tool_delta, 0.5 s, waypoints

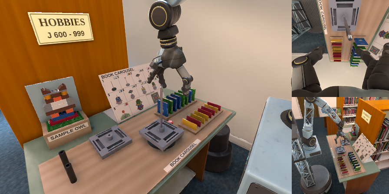R 109 233 569, 16 98 13, -63 0 78, 95, tips 0 -60 176, 30 125 157, 0 58 178, -30 124 157. Camera 499, -2 43 90, 100 5 0

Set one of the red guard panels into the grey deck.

R414471653500523497501t500500500i500501500m500500500r500500500
